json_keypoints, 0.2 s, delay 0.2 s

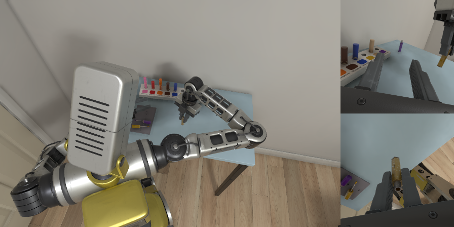R 249 -360 146, -9 17 -98, -89 -45 0, 15. L 393 -223 149, -2 -100 0, -100 2 0, 40. Base. Camera -216 -89 999, 50 -22 -84, -35 -94 3
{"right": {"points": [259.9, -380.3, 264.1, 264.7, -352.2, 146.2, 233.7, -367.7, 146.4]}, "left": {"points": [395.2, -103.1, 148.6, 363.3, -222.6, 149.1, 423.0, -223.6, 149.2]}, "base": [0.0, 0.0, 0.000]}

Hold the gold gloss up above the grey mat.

{"right": {"points": [370.4, -309.2, 305.1, 360.9, -285.9, 187.3, 346.9, -300.1, 187.3]}, "left": {"points": [395.1, -103.1, 148.5, 363.1, -222.5, 149.1, 422.8, -223.6, 149.2]}}
